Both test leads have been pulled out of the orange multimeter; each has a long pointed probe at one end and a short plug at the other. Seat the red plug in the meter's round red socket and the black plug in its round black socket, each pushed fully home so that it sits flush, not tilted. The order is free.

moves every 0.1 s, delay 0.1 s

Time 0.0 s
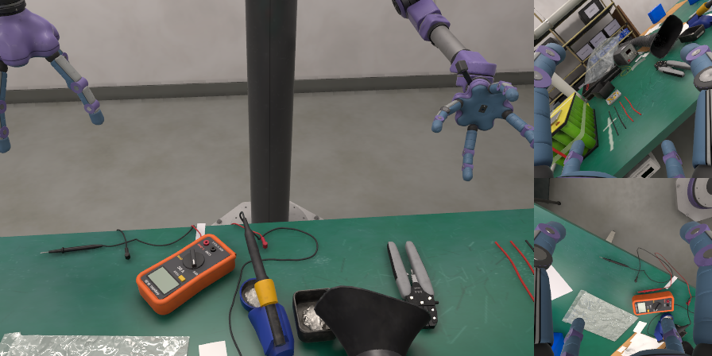C538 R400608440500600500598500479195t500390679i609500679m500609679r391500679 L621641466478507403403487521195t500610679i610500679m500390679r390500679

hold
Ri503500499r497500499
Ri513500494r487500494
Ri523500489r477500489
Ri526500486r470500482
Ri521500486r479500487
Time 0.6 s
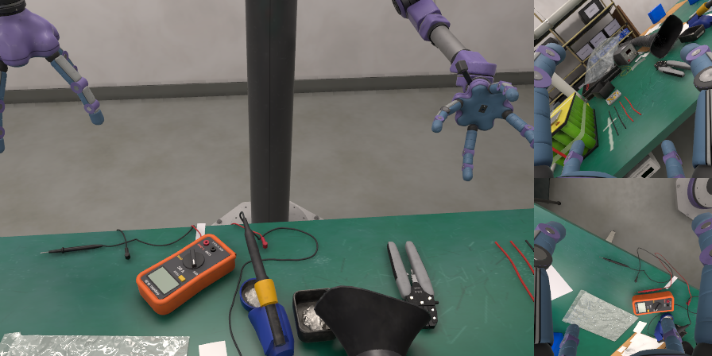C538 R400608440500600500598500479195t500390679i632500669m500609679r368500668 L621641466478507403403487521195t500610679i610500679m500390679r390500679

Ri513500490r486500489
Ri505500496
Ri505500496r497500497
Ri504500496
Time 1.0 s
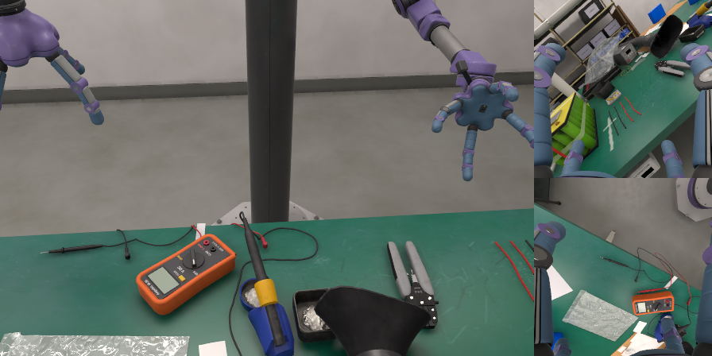C538 R400608440500600500598500479195t500390679i643500660m500609679r354500658 L621641466478507403403487521195t500610679i610500679m500390679r390500679

hold
R502501500500499499500i503500497
R505503499499498498500i505500496
R507505499498496496500
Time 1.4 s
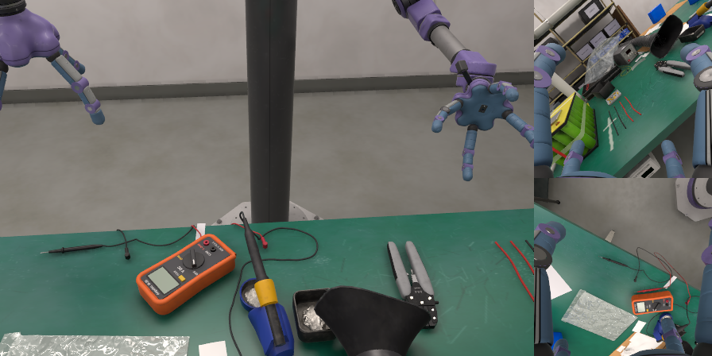C538 R401609439501600499598499481195t500390679i644500660m500609679r354500657 L621641466478507403403487521195t500610679i610500679m500390679r390500679

R510506498498495494500i502500498
R514507497497494493500
R517507497496493492500
R520508497494491490500
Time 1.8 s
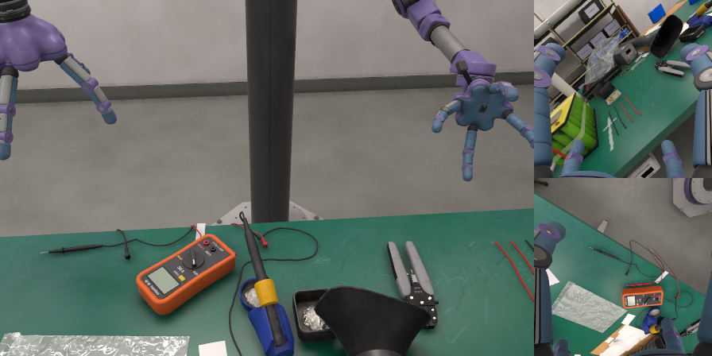C538 R406611438510599497599490489195t500390679i646500658m500609679r354500657 L621641466478507403403487521195t500610679i610500679m500390679r390500679

R522509495493490489500
R525508494492490488500
R527507493490490487500
R529505492488490486500
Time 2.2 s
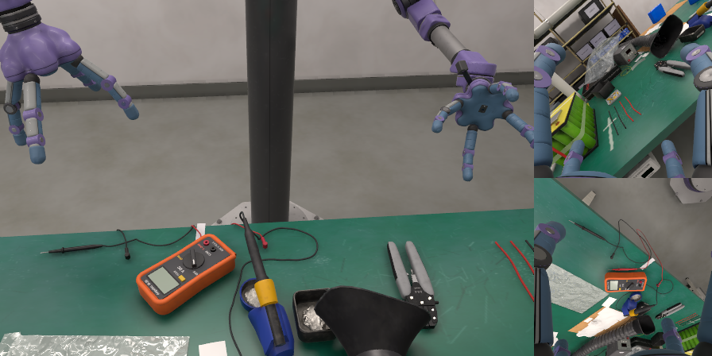C538 R418615436529595488596471507195t500390679i646500658m500609679r354500657 L621641466478507403403487521195t500610679i610500679m500390679r390500679

R531503491487490486500
R532501489485491486500
R531499488483492486500
R531496487481493486500
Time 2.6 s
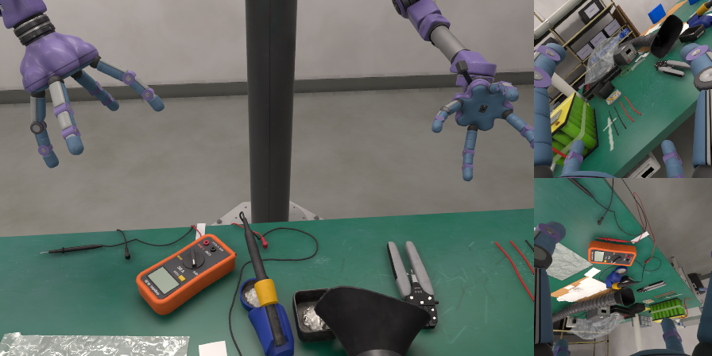C538 R432615431550583474586457528195t500390679i646500658m500609679r354500657 L621641466478507403403487521195t500610679i610500679m500390679r390500679

R530493485480494486500
R527490483479496487500
R523488483478499489500
R518486483477501490500
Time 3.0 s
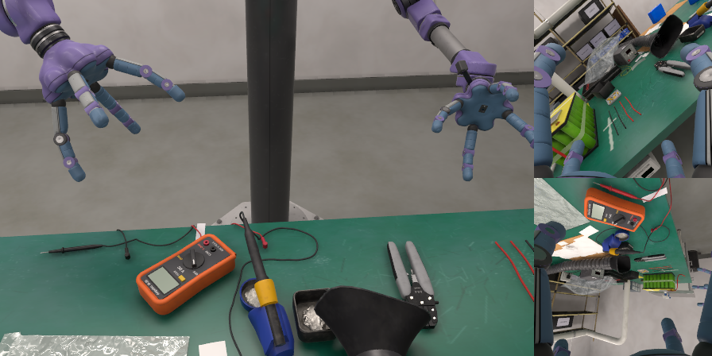C538 R443611425564565459576454545195t500390679i646500658m500609679r354500657 L621641466478507403403487521195t500610679i610500679m500390679r390500679

R514485482477504491500
R510486481478506492500
R504487482479509494500
R498489484480511497500
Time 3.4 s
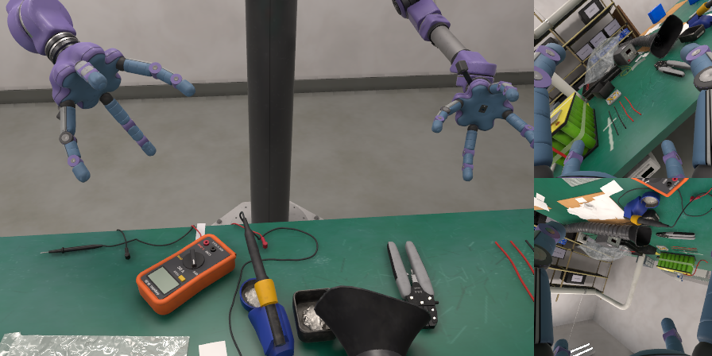C538 R448604417567540438574461555195t500390679i646500658m500609679r354500657 L621641466478507403403487521195t500610679i610500679m500390679r390500679

R493492486482513499500
R489495488485515501500
R486499490487516503500
R484504492490516505500
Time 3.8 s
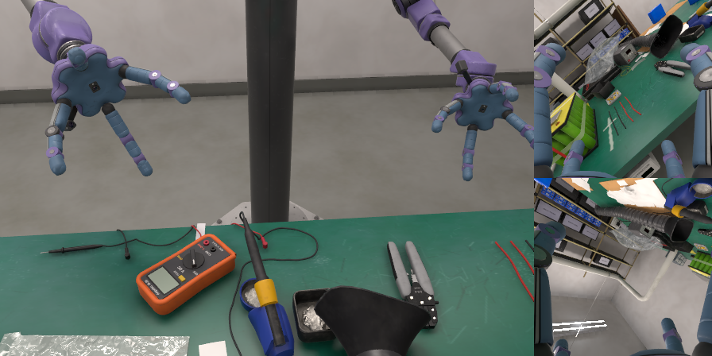C538 R443600410551521417585476546195t500390679i646500658m500609679r354500657 L621641466478507403403487521195t500610679i610500679m500390679r390500679

R482509495494517506500
R482514499497517507500
R483517503499516509500
R484521506502514510500
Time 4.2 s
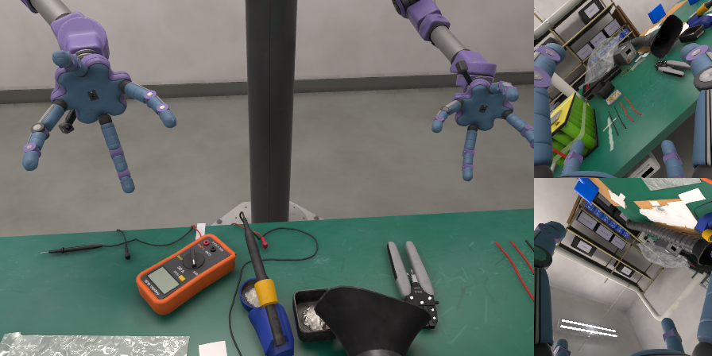C538 R435606408527520406596488525195t500390679i646500658m500609679r354500657 L621641466478507403403487521195t500610679i610500679m500390679r390500679

R486524508505512510500
R488525511507511510500
R491526514509509510500
R495527517511507510500
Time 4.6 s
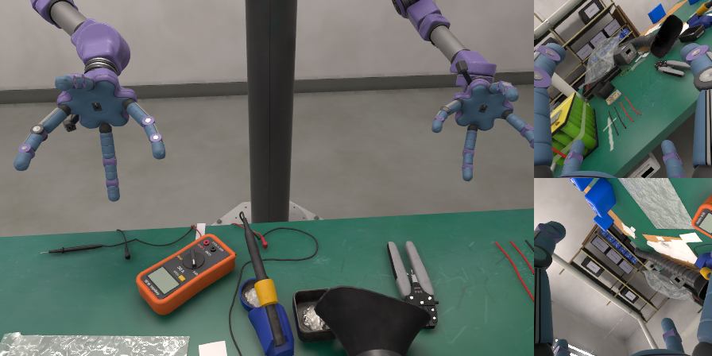C538 R429617413508531405600501509195t500390679i646500658m500609679r354500657 L621641466478507403403487521195t500610679i610500679m500390679r390500679

R497528518512505510500
R500527519512504509500
R502526520512502509500
R504524520512500508500
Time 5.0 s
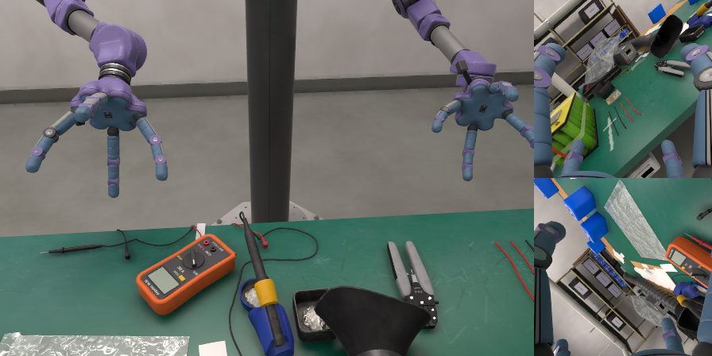C538 R428629421497547412599515505195t500390679i646500658m500609679r354500657 L621641466478507403403487521195t500610679i610500679m500390679r390500679

R505522519512499507500
R506519519511498506500
R507517518510497506500
R507515516510497505500
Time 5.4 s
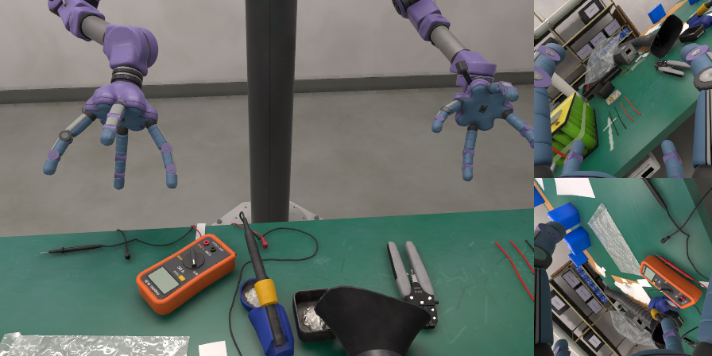C538 R430638430494560420596524511195t500390679i646500658m500609679r354500657 L621641466478507403403487521195t500610679i610500679m500390679r390500679

R508513514509497504500
R507511513507497504500
R505508511506497503500
R505506509505498502500
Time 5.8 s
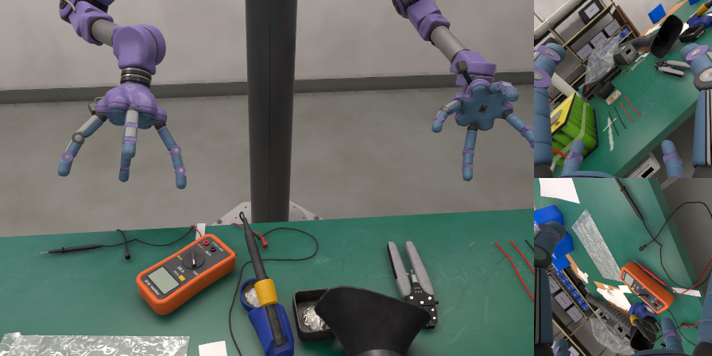C538 R433643436494568427594528518195t500390679i646500658m500609679r354500657 L621641466478507403403487521195t500610679i610500679m500390679r390500679

R504504506504498501500
R502503504
hold
hold
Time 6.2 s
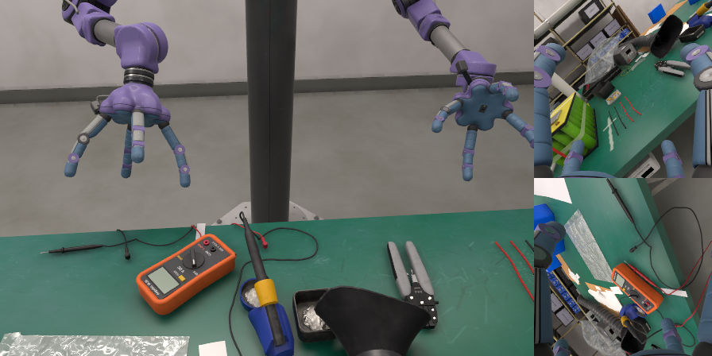C538 R434644438495570429594528521195t500390679i646500658m500609679r354500657 L621641466478507403403487521195t500610679i610500679m500390679r390500679

R501500500501500500500t500501500m500499500
R500500499502500500500t500512500m500488500
R500500499503500500500t500512500
R500501498504499499500t500510500m500489500
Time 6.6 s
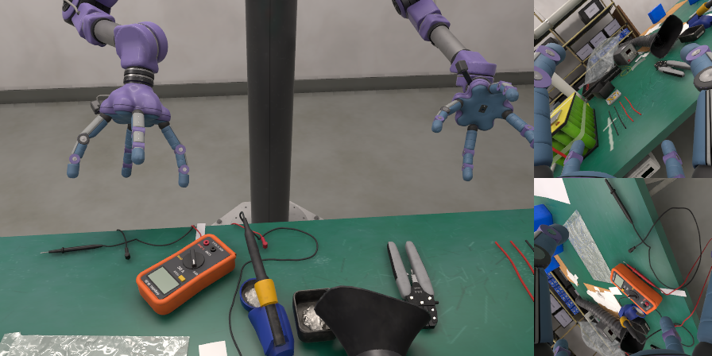C538 R434644438495572431594528522179t500401679i646500658m500599679r354500657 L621641466478507403403487521195t500610679i610500679m500390679r390500679

R499503497504499498500t500506500m500490500
R498504495505500498500t500505500m500489500
R499504494505500499500t500505500m500489500
R500505494505499499500t500507500m500489500
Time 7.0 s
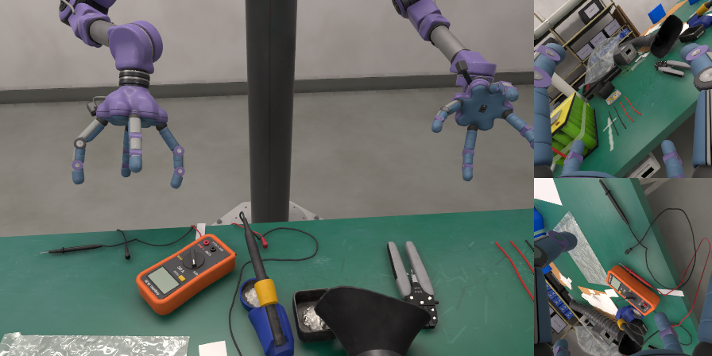C538 R434646436497577436594524524159t500408679i646500658m500587679r354500657 L621641466478507403403487521195t500610679i610500679m500390679r390500679

R499505495505500499500t500508500m500489500
R499505494506500498500t500508500m500489500
R499505494506500498500t500508500m500489500
R499506494505499498500t500508500m500489500
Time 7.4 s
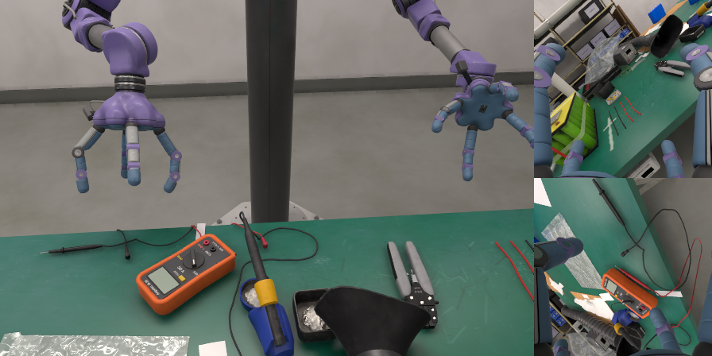C538 R434648434499582443594520526135t500418679i646500658m500573679r354500657 L621641466478507403403487521195t500610679i610500679m500390679r390500679

R499506494505499499500t500508500m500488500
R499506493505500499500t500508500m500488500
R499507492505500498500t500508500m500488500
R499507492505500498500t500511500m500487500
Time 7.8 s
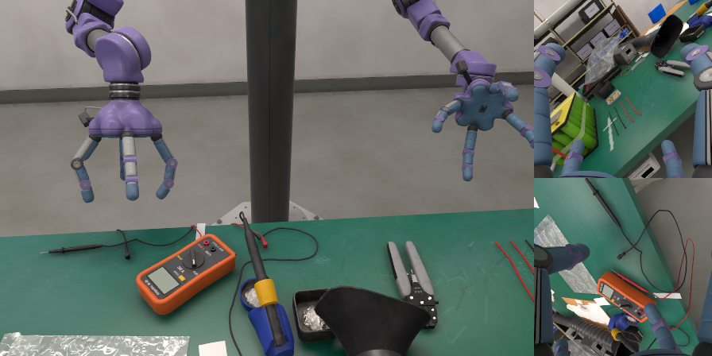C538 R433651431501586449595516529110t500429679i646500658m500559679r354500657 L621641466479507403403487520195t500610679i610500679m500390679r390500679

R499506493505499499500t500512500m500487500
R499506493505499499500t500512500m500487500
R498507492505500499500t500513499m500487499
R498508492505500499500t500513499m500487499
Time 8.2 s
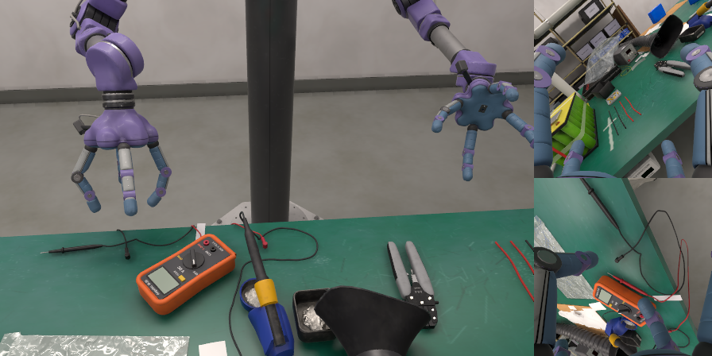C538 R433655428503590456595511530079t500445679i646500658m500543679r354500657 L621641466478507403403487520195t500610679i610500679m500390679r390500679

R499507492505500498500t500513500m500487500
R499507491505500498500t500511500m500488500
R499508491505500499500t500512500m500488500
R498509490505499499500t500512500m500492500
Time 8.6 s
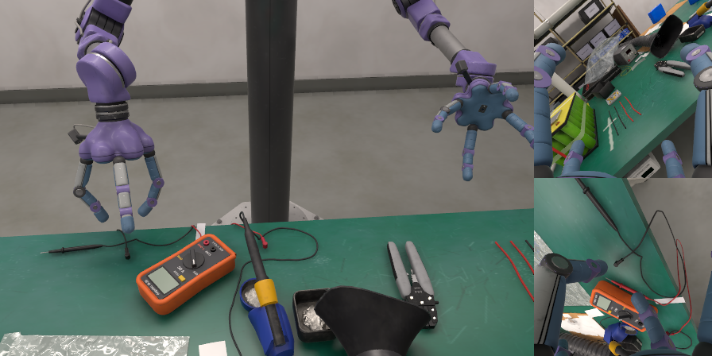C538 R432658425506593463595507531048t500461679i646500658m500528679r354500657 L621641466479507403403487520195t500610679i610500679m500390679r390500679

R498509490505499499500t500512500m500494500
R499510489505500499500t500512500m500496500
R499510489504500499500t500504500m500497499
R498511489504500499500t500508495i497500503m500484492r503500503
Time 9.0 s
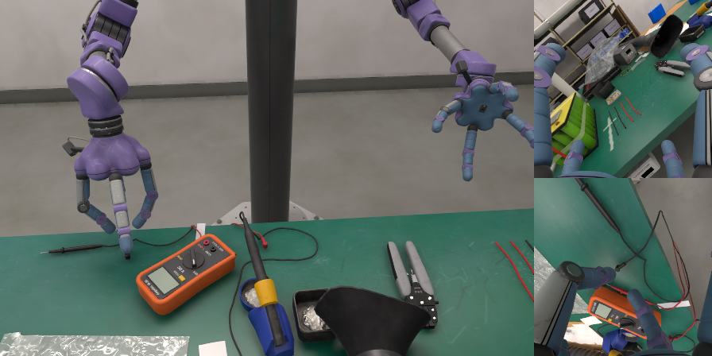C538 R432662421507595469595503533029t500474679i646500658m500522679r354500657 L621641466479507403403487520195t500610679i610500679m500390679r390500679

R498510489504500499500t500505500i500500499m500499500r499500500
R499507491502500499500t500510496i498500502m500487493r502500502
R499505495501500500500t500519489i496500503m500475482r505500504
Rt500498502i504500496m500506503r499500499
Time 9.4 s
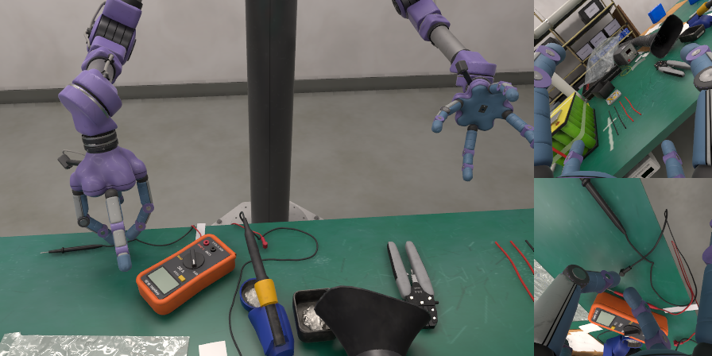C538 R431666417509596474594500533000t500488673i642500661m500505670r359500662 L621641466478507403403487521195t500610679i610500679m500390679r390500679

R500501499500500500500i504500496m500516509
R500500500r495500496
Rr495500496
R500500500r497500497
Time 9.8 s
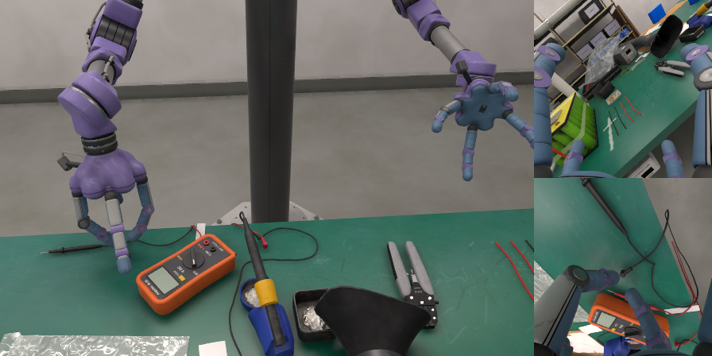C538 R431666417509596474594500533021t500479679i646500657m500520678r356500659 L621641466478507403403487521195t500610679i610500679m500390679r390500679

R500503500
R500505499r498500498
R501506499
R501505498r496500496
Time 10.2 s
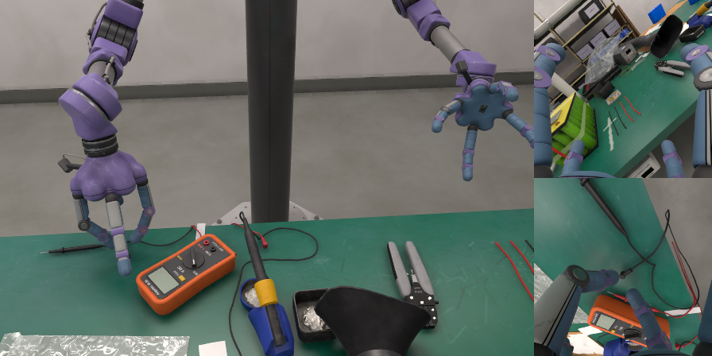C538 R431668416509596474594500533022t500479679i646500657m500520679r357500660 L621641466478507403403487521195t500610679i610500679m500390679r390500679

R500505498
R500505499
R501506499
R501506499
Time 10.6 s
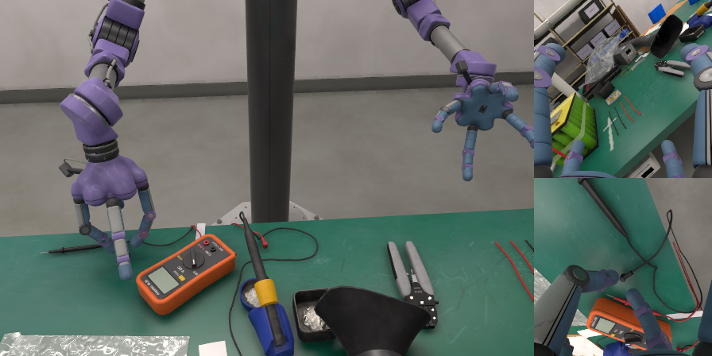C538 R432670416509596474594500533022t500479679i646500657m500520679r356500660 L621641466478507403403487521195t500610679i610500679m500390679r390500679

R501506498
R500505499
R500505499
R500506499
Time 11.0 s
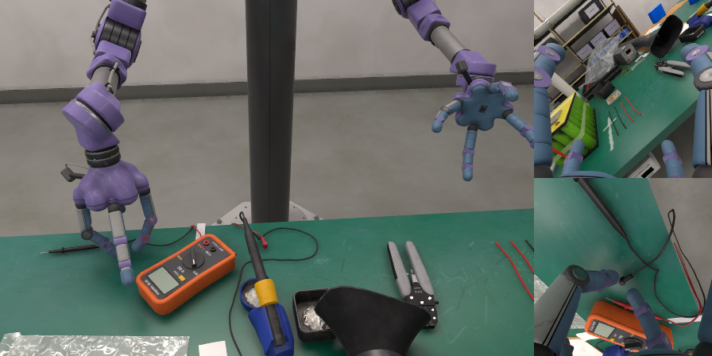C538 R432672415509596474594500533022t500479679i646500657m500520679r357500660 L621641466478507403403487521195t500610679i610500679m500390679r390500679

R501506498
R501505499
R500505499
R500506500
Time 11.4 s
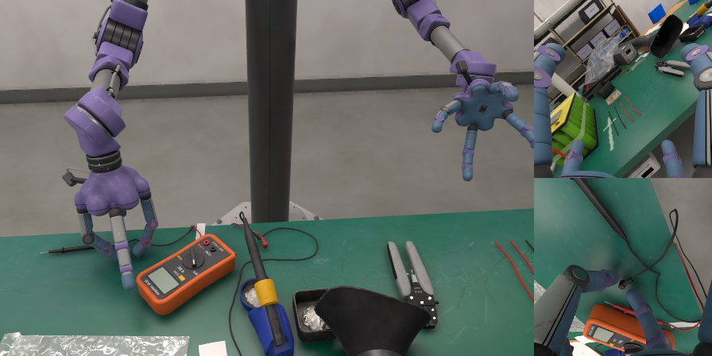C538 R432675415509596474594500533022t500479679i646500657m500520679r357500660 L621641466478507403403487521195t500610679i610500679m500390679r390500679

R500506500
R500500500
hold
R500500500
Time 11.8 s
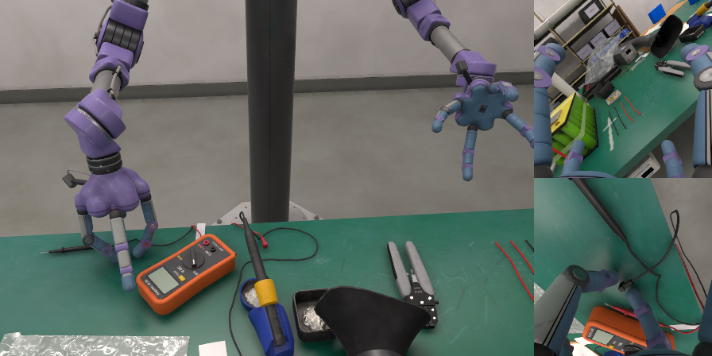C538 R432675415509596474594500533022t500479679i646500657m500520679r357500660 L621641466478507403403487521195t500610679i610500679m500390679r390500679

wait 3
R500500501
R500499501t500505500m500495500r497500498
hold
Rt500505500m500495500
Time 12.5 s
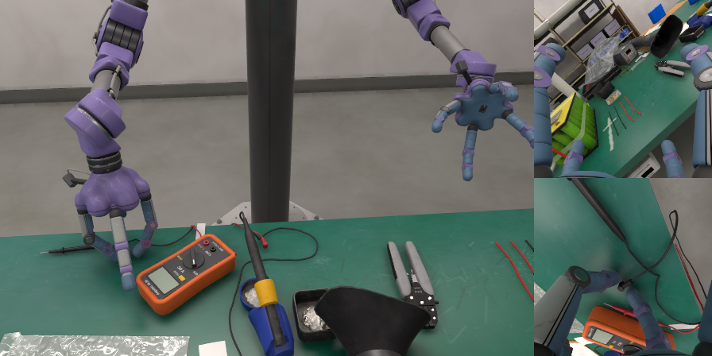C538 R432675415509596474594500533015t500483679i646500657m500517679r355500659 L621641466478507403403487521195t500610679i610500679m500390679r390500679

Rt500505500m500495500
Rt500505500m500495500
Rt500505500m500494500
Rt500503498m500495497
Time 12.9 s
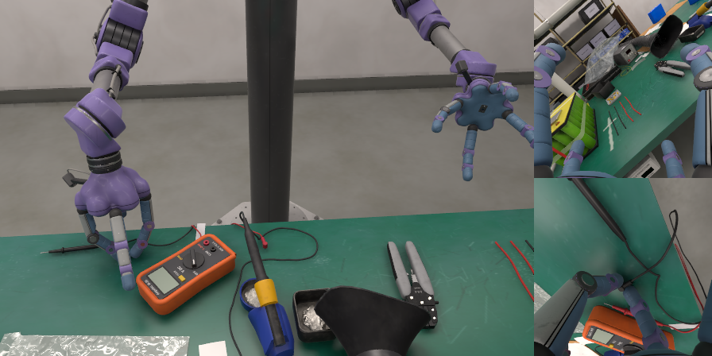C538 R432675415509596474594500533007t500487680i646500657m500513680r354500657 L621641466478507403403487521195t500610679i610500679m500390679r390500679

Rt500510493i495500505m500485490r505500504
Rt500517488i492500506m500475482r508500506
Rt500520486i492500506m500471479r508500506
Rt500517489i492500506m500475483r508500506
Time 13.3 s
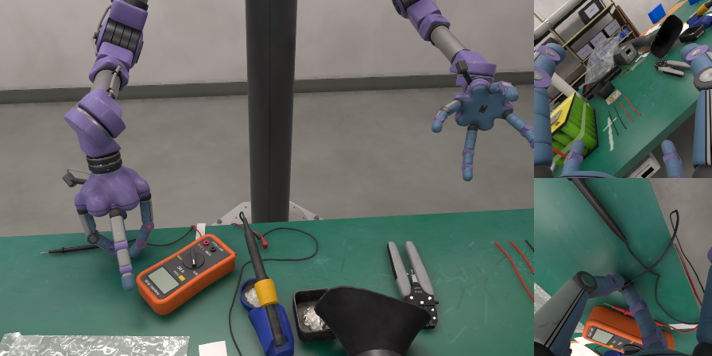C538 R432675415509596474594500533002t500489678i638500663m500511678r361500663 L621641466478507403403487521195t500610679i610500679m500390679r390500679

Rt500510494i492500506m500483490r508500506
Rt500508496i492500505m500487492r508500505
Ri492500505r508500505
Ri492500505m500487492r508500505
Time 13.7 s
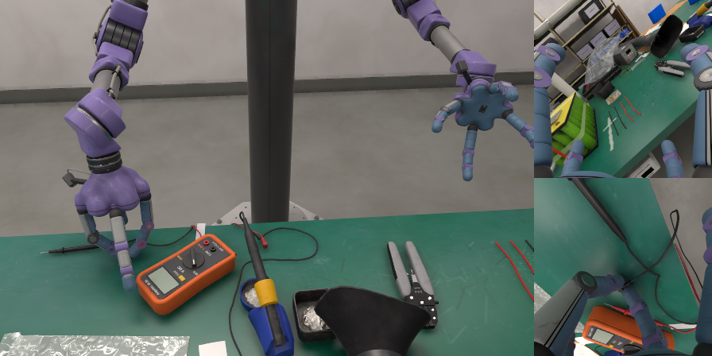C538 R432675415509596474594500533004t500488678i629500670m500511678r371500669 L621641466478507403403487521195t500610679i610500679m500390679r390500679

R501498500i492500505r508500504
R506489496500497500500i491500505r508500504
R513478492500494500500i493500504r507500504
R522472493500489500500
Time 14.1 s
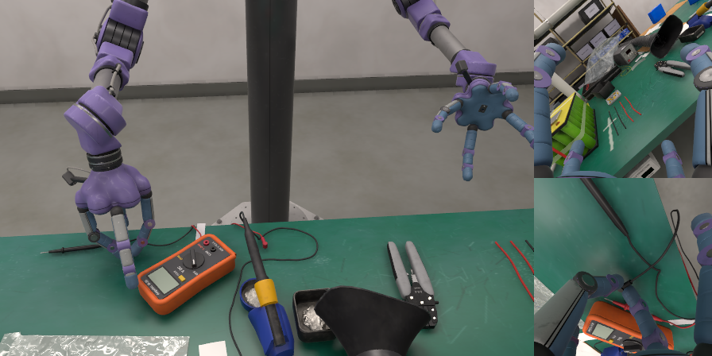C538 R435670413510596474593500537004t500488678i619500676m500511678r380500674 L621641466478507403403487521195t500610679i610500679m500390679r390500679

R527472497500483500500t500509494i497500501r504500503
R526477499500481500500t500511494m500486492
R523482500500481500500t500513492m500483489r502500501
R520486501501481500500t500514491i499500500m500479487
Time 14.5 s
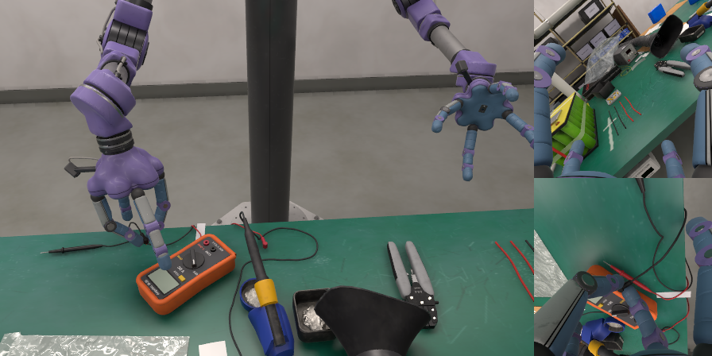C538 R446660413516596477580501560003t500489678i616500677m500512678r384500677 L621641466478507403403487521195t500610679i610500679m500390679r390500679

R518488502501481500500t500516489m500476484
R516490501500480500500t500518488m500474481
R516491501500480499500t500519487m500471479
R515491500500481499500
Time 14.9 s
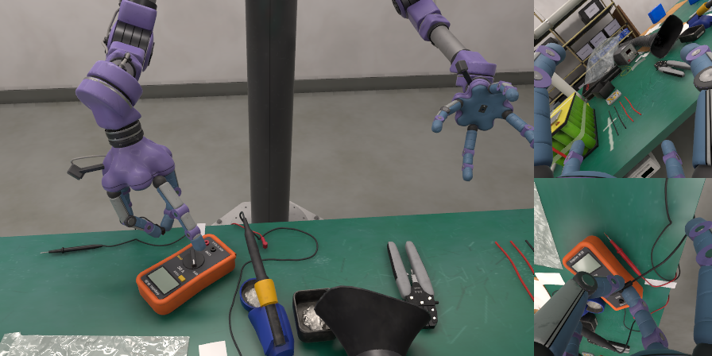C538 R453655414522596483559500580001t500490677i615500677m500511678r384500677 L621641466478507403403487521195t500610679i610500679m500390679r390500679

R514492500501482500500
R514494500501481500500
R514495500500481500500
R514497499500481500500
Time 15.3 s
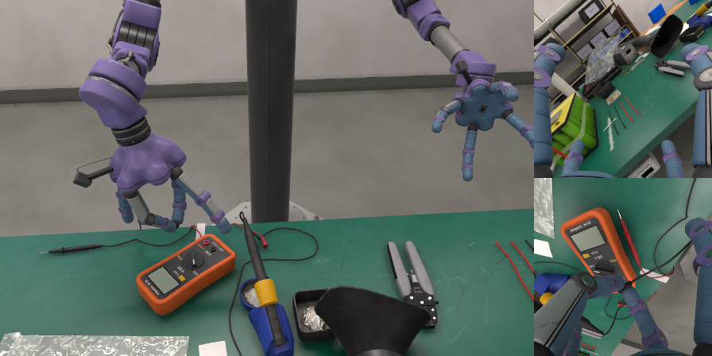C538 R459653414526596490538500593001t500490677i615500677m500511678r384500677 L621641466479507403403487520195t500610679i610500679m500390679r390500679

R514498498500481500500
R516501497500481500500
R517504497500482500500
R521509496500481500500
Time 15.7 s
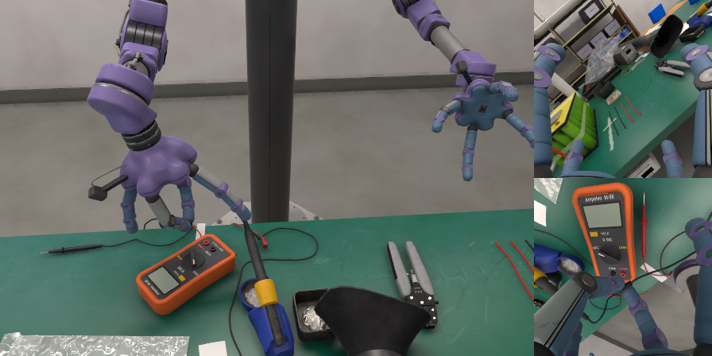C538 R465653413527596497510500599001t500490677i615500677m500511678r384500677 L621641466479507403403487520195t500610679i610500679m500390679r390500679

R523513495500482500500
R521515496500486500500
R516513497499491500500
R508507498499496500500
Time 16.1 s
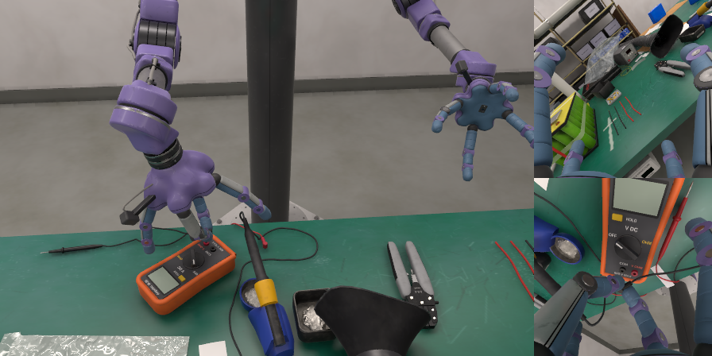C538 R475659412527596504485500599001t500490677i615500677m500511678r384500677 L621641466479507403403487520195t500610679i610500679m500390679r390500679

R503503499
hold
hold
hold
hold
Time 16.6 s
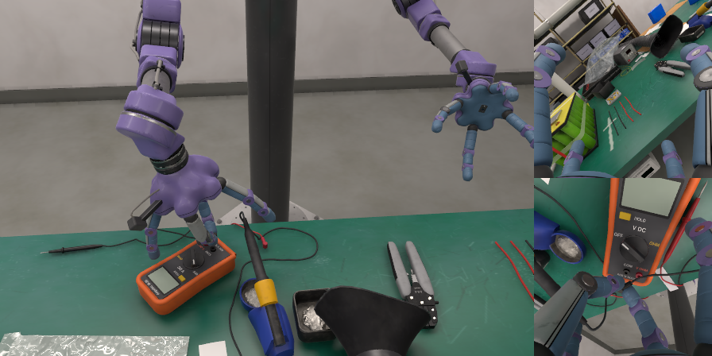C538 R475659412527596504484500599001t500490677i615500677m500511678r384500677 L621641466478507403403487521195t500610679i610500679m500390679r390500679

R499502500
R498504499
R498506499
R498505498
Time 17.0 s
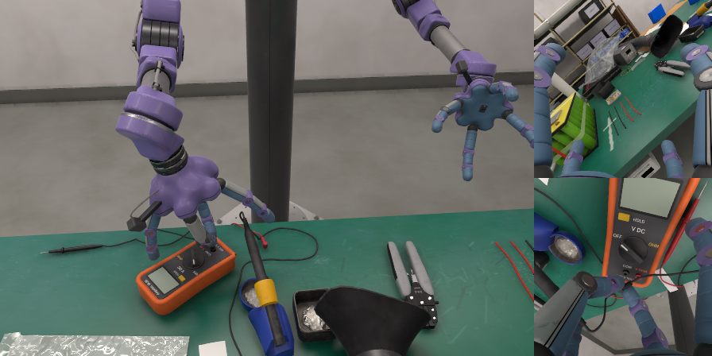C538 R475661411527596504484500599001t500490677i615500677m500511678r384500677 L621641466478507403403487521195t500610679i610500679m500390679r390500679

R498505499
R498505499
R499506500
R500505500
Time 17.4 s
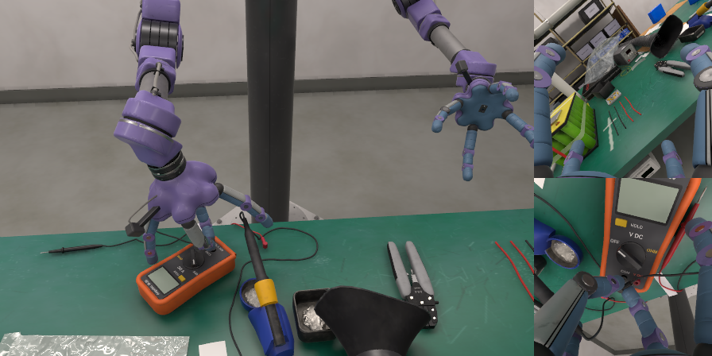C538 R474663411527596504484500599001t500490677i615500677m500511678r384500677 L621641466478507403403487521195t500610679i610500679m500390679r390500679

R501504500
R501503500
R501503501
R500503501
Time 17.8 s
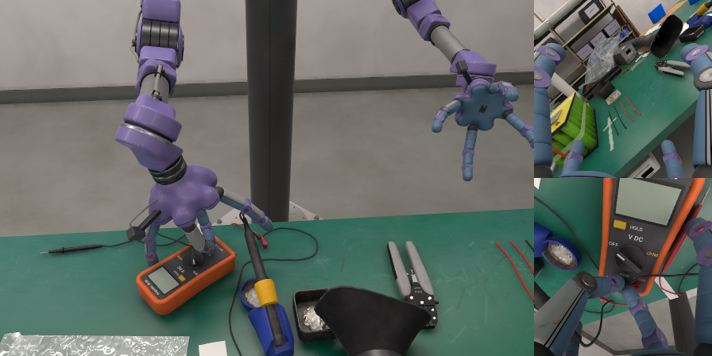C538 R474665411527596504485500599001t500490677i615500677m500511678r384500677 L621641466478507403403487521195t500610679i610500679m500390679r390500679

R500502500
R500502500
R500503500
R500503500
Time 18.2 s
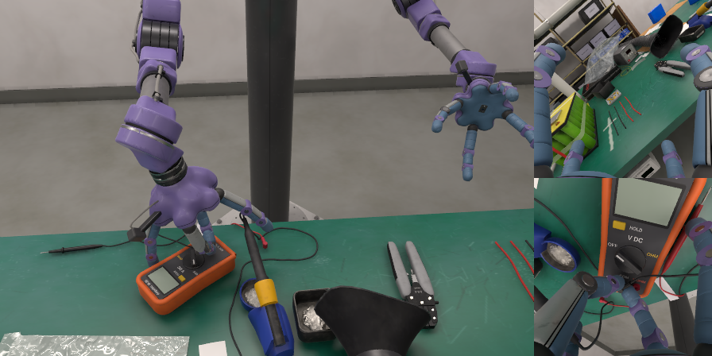C538 R474665411527596504485500599001t500490677i615500677m500511677r384500677 L621641466478507403403487521195t500610679i610500679m500390679r390500679

R500500500
hold
hold
hold
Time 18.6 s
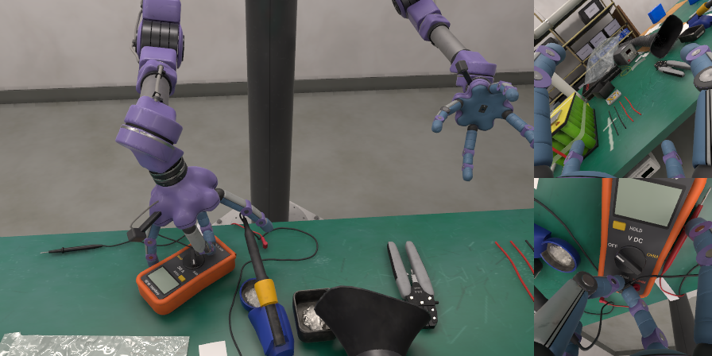C538 R474665411527596504485500599001t500490677i615500677m500511678r384500677 L621641466478507403403487521195t500610679i610500679m500390679r390500679

hold
hold
R501501501500500503500
R502502501499500505500
R501505500499500504500
